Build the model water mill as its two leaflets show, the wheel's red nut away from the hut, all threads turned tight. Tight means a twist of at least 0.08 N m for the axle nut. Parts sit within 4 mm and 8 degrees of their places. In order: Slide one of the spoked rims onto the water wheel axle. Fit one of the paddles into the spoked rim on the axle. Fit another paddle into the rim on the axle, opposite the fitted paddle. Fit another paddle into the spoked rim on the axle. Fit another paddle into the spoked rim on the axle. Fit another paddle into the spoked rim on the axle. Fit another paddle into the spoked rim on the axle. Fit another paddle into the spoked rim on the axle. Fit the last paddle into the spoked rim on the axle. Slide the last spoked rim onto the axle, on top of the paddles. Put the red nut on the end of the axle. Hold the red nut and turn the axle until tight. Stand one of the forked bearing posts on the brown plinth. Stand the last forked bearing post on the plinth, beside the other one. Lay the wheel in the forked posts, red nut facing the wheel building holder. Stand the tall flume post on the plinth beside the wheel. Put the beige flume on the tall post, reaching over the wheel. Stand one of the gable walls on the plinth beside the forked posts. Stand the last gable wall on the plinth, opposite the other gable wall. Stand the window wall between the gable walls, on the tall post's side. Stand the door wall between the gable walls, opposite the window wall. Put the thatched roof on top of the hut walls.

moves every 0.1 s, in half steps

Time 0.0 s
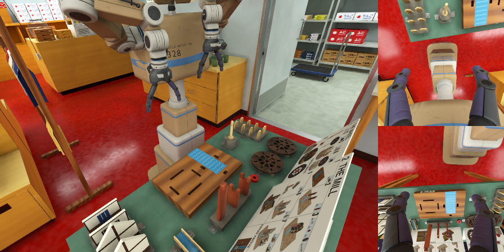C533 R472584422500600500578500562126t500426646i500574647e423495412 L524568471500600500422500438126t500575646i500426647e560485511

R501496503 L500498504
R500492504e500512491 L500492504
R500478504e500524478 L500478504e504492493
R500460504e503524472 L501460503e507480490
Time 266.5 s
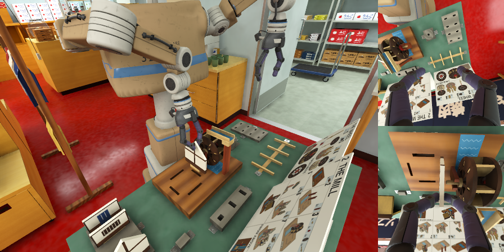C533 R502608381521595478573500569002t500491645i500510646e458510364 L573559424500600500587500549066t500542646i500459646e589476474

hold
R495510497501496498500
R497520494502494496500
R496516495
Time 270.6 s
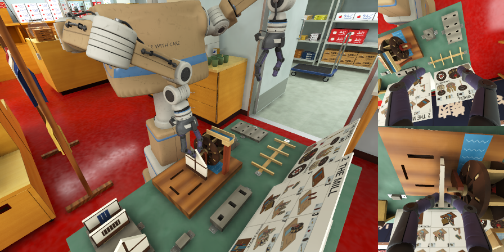C533 R502616381523595481570498571002t500491645i500510646e457517363 L573559424500600500587500549066t500542646i500459646e589476474

R497500501t500504499i500494498
Rt500499500i500501500
Rt500497500i500503500
Rt500495500i500505500
Rt500490500i500509500
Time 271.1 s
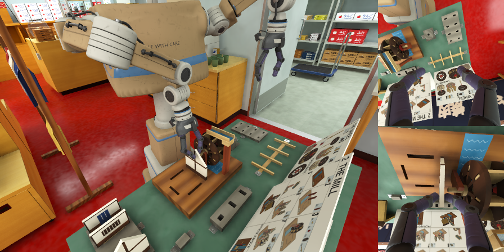C533 R502617380523595481570498571011t500486646i500514646e457517363 L573559424500600500587500549066t500542646i500459646e589476474

Ri500507500
Rt500495500
R496494503
R496474503
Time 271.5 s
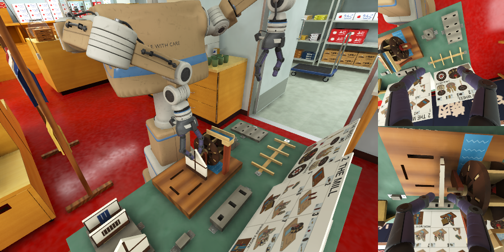C533 R502616381523595481570498571024t500479646i500520646e457517363 L573559424500600500587500549066t500542646i500459646e589476474

R496454500
R493446492500504500500e491454495
R489448478500508500500
R474454450504526502500
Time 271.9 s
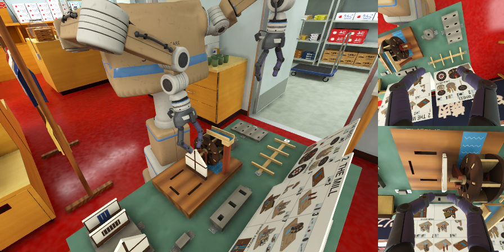C533 R500606378522595480573498568024t500479646i500520646e455509361 L573559424500600500587500549066t500542646i500459646e589476474

R458462421507546504500
R441468401508562506500
R435476396508570506500
R432480394505578507500
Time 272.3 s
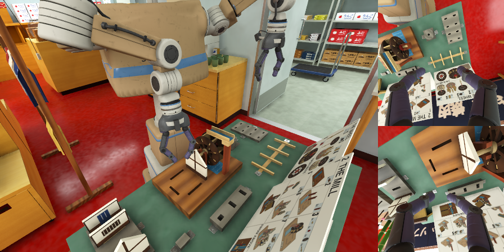C533 R488600357508597479596498528024t500479646i500520646e442505354 L573559424500600500587500549066t500542646i500459646e589476474

R432484394501580507500e460492481
R432486394499578506500e469496486
R433490395497576505500e475490491
R433492395495572504500e485496494
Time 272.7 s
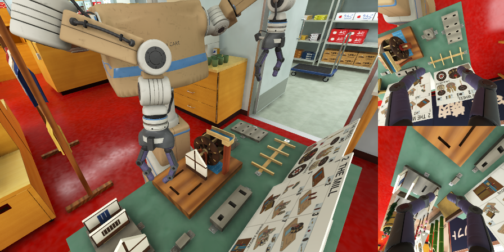C533 R474598335492597479596502472024t500479646i500520646e434503350 L573559424500600500587500549066t500542646i500459646e589476474

R432492389491570504500e489506494
R433498390489562503500e494516495
R438504395489554503500
R451514409492538503500
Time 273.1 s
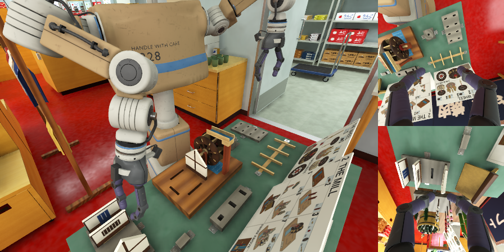C533 R460598312480596479575502434024t500479646i500520646e432505349 L573559424500600500587500549066t500542646i500459646e589476474

R466524432493522501500
R479532462496510500500
R492532489
R497522501
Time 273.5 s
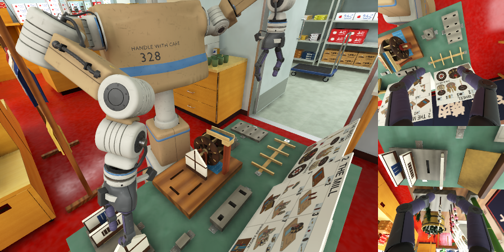C533 R457605305478595480570501429024t500479646i500520646e434512349 L573559424500600500587500549066t500542646i500459646e589476474

hold
R499500502
R498500504
R498500504
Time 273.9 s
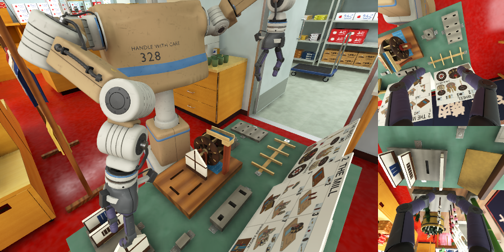C533 R457606305478595479571501429024t500479646i500520646e434513349 L573559424500600500587500549066t500542646i500459646e589476474

hold
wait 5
R497498505
hold
hold
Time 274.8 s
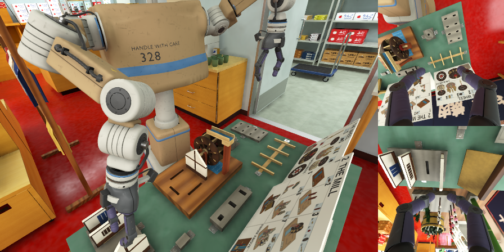C533 R457606305478595479571500429024t500479646i500520646e434513349 L573559424500600500587500549066t500542646i500459646e589476474

hold
R496512503
R495528504498502499500
R495538504
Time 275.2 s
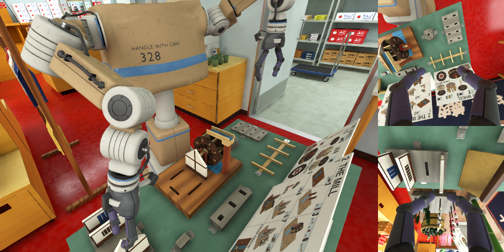C533 R457610305478595479570500429024t500479646i500520646e435515349 L573559424500600500587500549066t500542646i500459646e589476474

R496540503
R496538503
R496532503t500504500i500496500
R498518504
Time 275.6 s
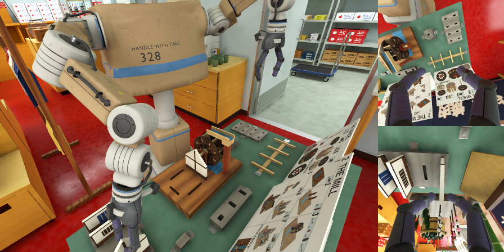C533 R457618305478595479570500428020t500482646i500518646e436522350 L573559424500600500587500549066t500542646i500459646e589476474

R496506503t500504500i500496500
R496498503t500504500i500496500
Rt500504500i500496500
Rt500504500i500496500
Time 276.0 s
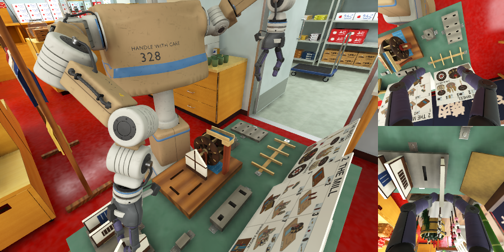C533 R457618305478595478570500429011t500487646i500514646e436523350 L573559424500600500587500549066t500542646i500459646e589476474

Rt500504500i500496500
Rt500504500i500496500
Rt500504500i500495500
Rt500502499i500495498
Rt500508496i500486493
Rt500514492i500479488
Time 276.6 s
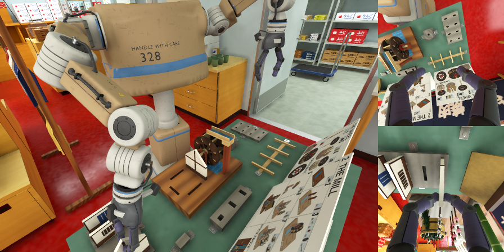C533 R457618305478595478570500429004t500490646i500510646e436523350 L573559424500600500587500549066t500542646i500459646e589476474

Rt500515492i500478488
Rt500515493
R496494503
R496482503
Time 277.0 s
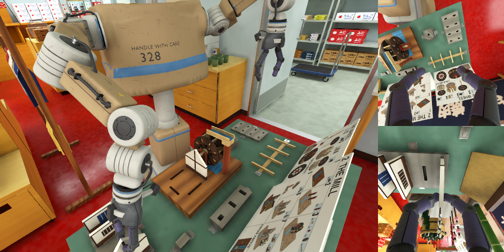C533 R457618305478595478570500429002t500491645i500509646e436522350 L573559424500600500587500549066t500542646i500459646e589476474

R496470503
R498462504
R500460509500498500500
R507456529503486499500
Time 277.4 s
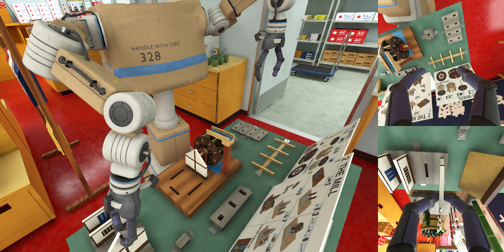C533 R457611306479595478571500430002t500491645i500509646e434517349 L573559424500600500587500549066t500542646i500459646e589476474

R519452553506468497500
R530458581509446496500
R535470600510426494500
R534480606509414496500
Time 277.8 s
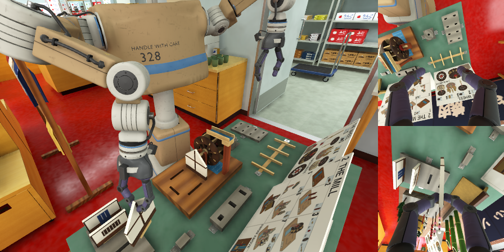C533 R464603323492597476594499465002t500491645i500509646e426508347 L573559424500600500587500549066t500542646i500459646e589476474

R534486606506410497500
R535492605504408497500
R535496605499408497500e507490504
R536500603495410497500e520492506
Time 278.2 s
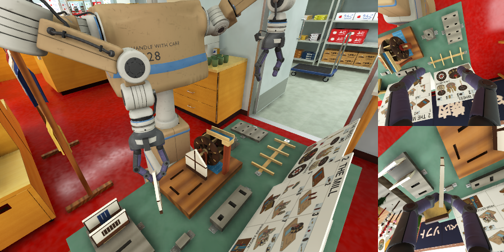C533 R473602344509597477595498531002t500491645i500509646e424504347 L573559424500600500587500549066t500542646i500459646e589476474

R538502599493414496500e529496509
R535508584492432498500
R530514563492452498500
R517518536496474498500
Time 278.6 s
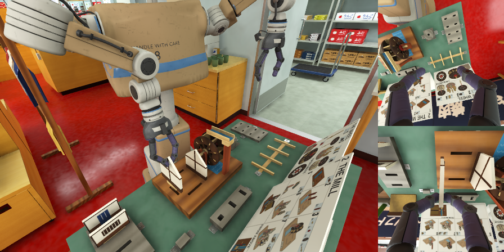C533 R481605360521595478572501569002t500491645i500509646e432505349 L573559424500600500587500549066t500542646i500459646e589476474

R503522515
R496514503
R497506501
hold
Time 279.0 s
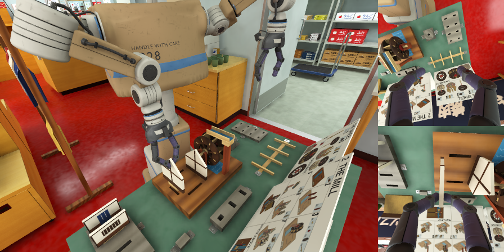C533 R481608361521595478571500570002t500491645i500509646e433508349 L573559424500600500587500549066t500542646i500459646e589476474

hold
hold
R497498501
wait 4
R496510500
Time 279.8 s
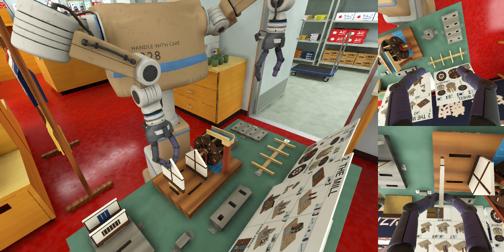C533 R481608361521595478571500570002t500491645i500509646e433508349 L573559424500600500587500549066t500542646i500459646e589476474

R496522500
R495518502
R496506503
hold
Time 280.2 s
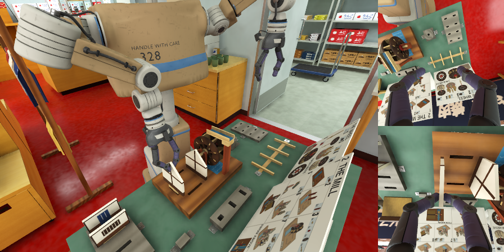C533 R481611361521595478571500570002t500491645i500509646e433511349 L573559424500600500587500549066t500542646i500459646e589476474

hold
R497498501
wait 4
R496498503500498500500
R498500504
R499504502
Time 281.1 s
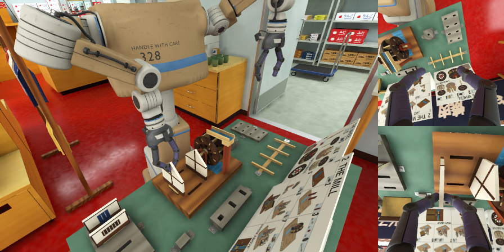C533 R481612361521595478571500571002t500491645i500509646e433511348 L573559424500600500587500549066t500542646i500459646e589476474

R497504501
R497506501
R497506501
R497508501
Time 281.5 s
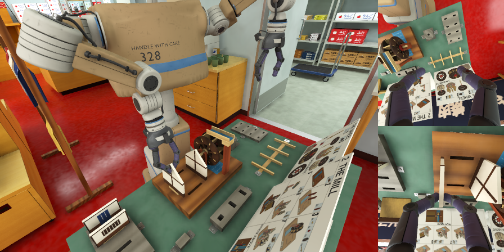C533 R481614361521595478571500571002t500491645i500509646e433513348 L573559424500600500587500549066t500542646i500459646e589476474

R496508503
R496506503
hold
hold
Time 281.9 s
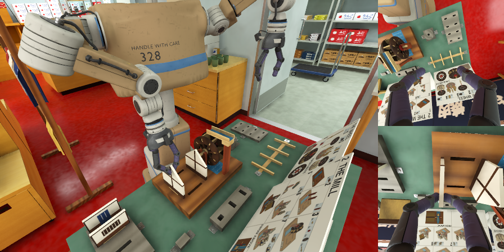C533 R481615361521595479571500571002t500491645i500509646e433514348 L573559424500600500587500549066t500542646i500459646e589476474

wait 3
R500496500
hold
Ri500479490
R497498501
hold
hold
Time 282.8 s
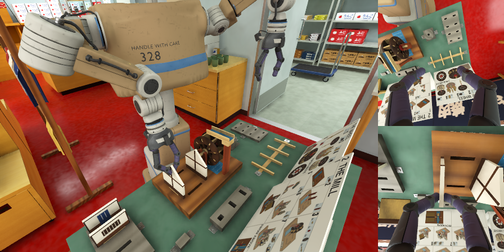C533 R481615360521595479571500571002t500491645i500510646e433514348 L573559424500600500587500549066t500542646i500459646e589476474

R497500501
R497504501
R497506501
R497504501t500511495i500484493
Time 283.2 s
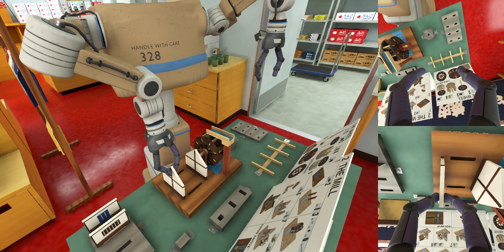C533 R481616360521595479571500571002t500491645i500510646e434515348 L573559424500600500587500549066t500542646i500459646e589476474

Rt500504498i500494498
Rt500499500i500501500
Rt500497500i500503500
Rt500495500i500505500
Rt500490500i500509500
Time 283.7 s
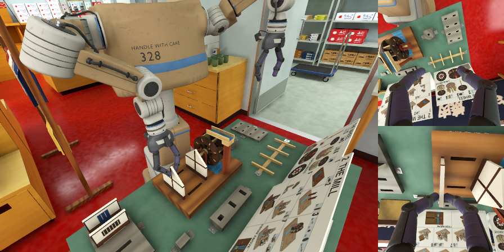C533 R481617360521595478571500571009t500487645i500513646e433515348 L573559424500600500587500549066t500542646i500459646e589476474

Ri500507500
Rt500495500
R496494503
R497476501
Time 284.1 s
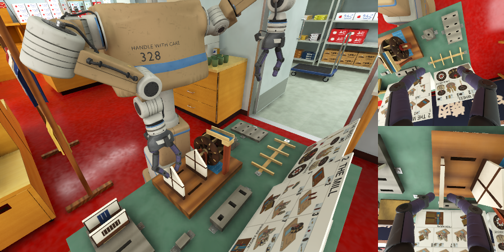C533 R481616361521595479571500571024t500479645i500520646e433515348 L573559424500600500587500549066t500542646i500459646e589476474

R496456500
R493448496501494498500e480456496
R482452486504484502500
R458462464505460507500
